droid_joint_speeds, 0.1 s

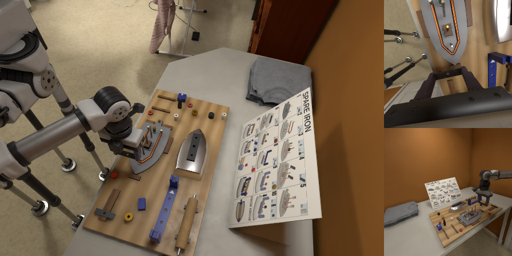R joints 83 97 -79 139 -78 92 -32, 542 -69 122, 0 -1 -100, 100 -1 0, 61. Torso joints 598. Base. Camera 786 -374 752, -10 59 -80, 96 27 7

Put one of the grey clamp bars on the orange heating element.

[-0.67, 0.18, 0.10, -0.08, 0.21, -0.08, 0.57, 0.54, 0.000, 0.000, 0.000, 0.00]
